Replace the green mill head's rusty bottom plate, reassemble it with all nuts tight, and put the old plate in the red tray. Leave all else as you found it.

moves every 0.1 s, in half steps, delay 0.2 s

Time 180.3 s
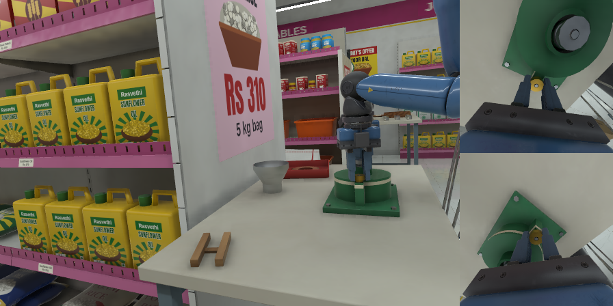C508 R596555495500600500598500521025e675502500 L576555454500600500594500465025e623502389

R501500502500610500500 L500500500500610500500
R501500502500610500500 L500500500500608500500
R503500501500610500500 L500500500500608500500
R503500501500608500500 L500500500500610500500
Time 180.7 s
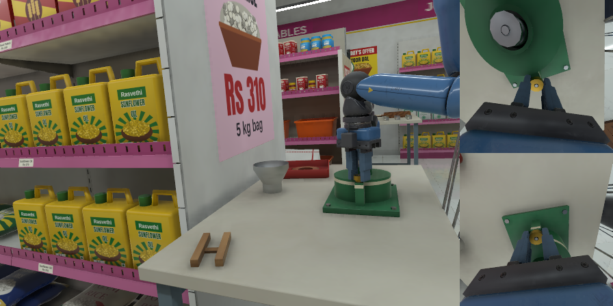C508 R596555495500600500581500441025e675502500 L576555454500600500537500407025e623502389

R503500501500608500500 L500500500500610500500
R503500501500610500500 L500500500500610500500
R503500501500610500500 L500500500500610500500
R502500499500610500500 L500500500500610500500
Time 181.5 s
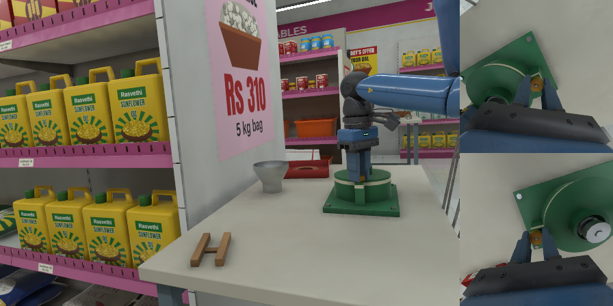C508 R596555495500600500433500425025e676502500 L576555454500600500404500473025e623502389

R500500500500610500500 L500500500500610500500
R500500500500610500500 L500500500500610500500
R500500500500610500500 L500500500500610500500
R500500500500608500500 L500500500500608500500
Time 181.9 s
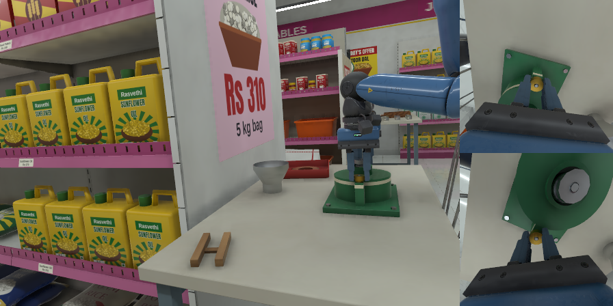C508 R596555495500600500400500500025e675502500 L576555454500600500416500554025e623502389

R500500500500608500500 L500500500500608500500
R500500500500610500500 L500500500500610500500
R500500500500610500500 L500500500500610500500
R500500500500602500500 L500500500500602500500
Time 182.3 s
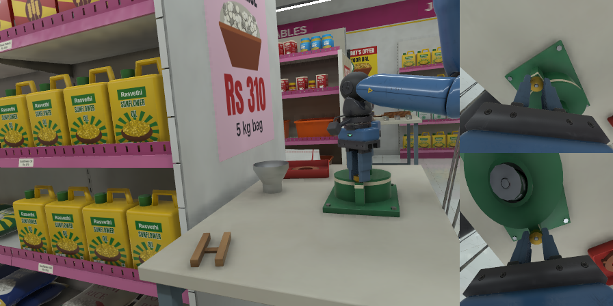C508 R596555495500600500433500574025e675502500 L576555454500600500483500599025e623502389

R500500500500564500500 L500500500500564500500
hold
hold
L500500500500500500500
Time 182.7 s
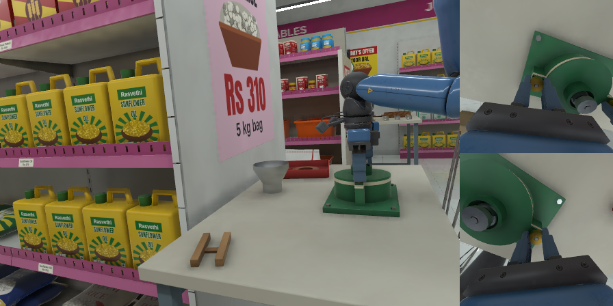C508 R596555495500600500476500597025e675502500 L576555454500600500532500595025e623502389

hold
R500500500500500500512 L500500500500500500512
hold
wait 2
R500498500500492500500 L500500500500492500500
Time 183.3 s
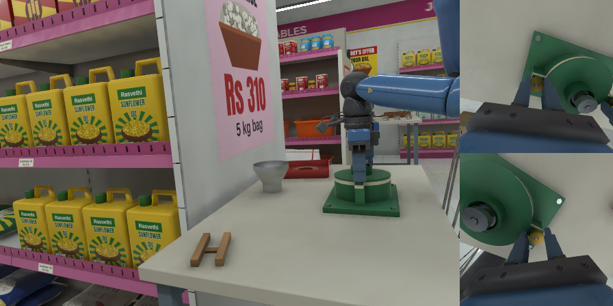C508 R596555495500600500476500597037e675502500 L576555454500600500532500595037e623502389

R500498500500454500500 L500500500500454500500
R500500500500412500500 L500500500500412500500
R500500500500394500500 L500500500500394500500
R500500500500392500500 L500498500500392500500
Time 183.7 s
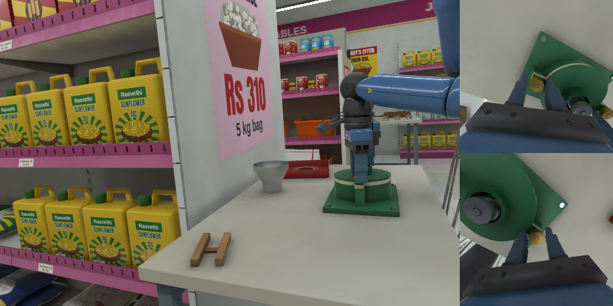C508 R596555495500600500444500583037e675502500 L576556454500600500498500600037e623502389

R500500500500392500500 L502498499500392500500
R500500500500390500500 L502500499500390500500
R500500500500390500500 L500500500500390500500
R500498500500392500500 L500500500500390500500
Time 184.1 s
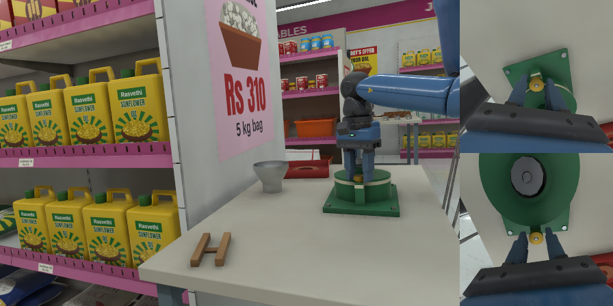C508 R596555495500600500400500503037e675502500 L576555454500600500418500557037e623502389

R500498500500392500500 L500500500500390500500
R502500499500390500500 L500500500500392500500
R502500499500390500500 L500500500500392500500
R500500500500390500500 L500500500500390500500
